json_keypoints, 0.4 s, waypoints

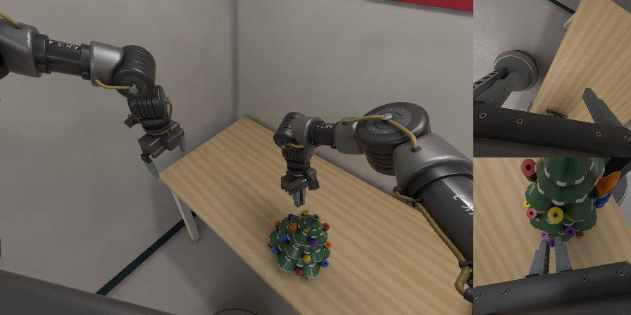R 530 -125 186, -26 -23 -94, -65 76 -1, 11. L 501 301 337, 0 0 -100, 94 -34 0, 110. Base. Camera 129 18 814, 66 13 -74, 19 -98 0
{"right": {"points": [561.0, -97.5, 298.5, 539.8, -136.9, 186.1, 519.7, -113.3, 185.9]}, "left": {"points": [501.5, 301.8, 457.2, 562.5, 279.2, 337.3, 440.4, 323.7, 337.2]}, "base": [0.0, 0.0, 0.000]}

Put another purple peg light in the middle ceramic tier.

{"right": {"points": [533.9, -75.4, 297.9, 510.8, -112.5, 185.3, 492.9, -90.8, 185.3]}, "left": {"points": [500.9, 300.3, 457.6, 561.9, 277.7, 337.6, 439.8, 322.3, 337.5]}, "base": [0.1, 0.0, 0.000]}
